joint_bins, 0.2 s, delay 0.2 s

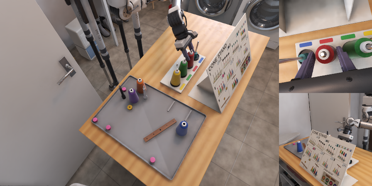R joints -92 83 84 139 118 86 -64, 637 160 108, 48 16 -86, 31 -95 0, 50. Torso joints 687. Base. Camera 1020 -397 820, -45 23 -86, 60 79 -11

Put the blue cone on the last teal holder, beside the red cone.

131 134 114 126 114 133 128 115 128 128 128 128
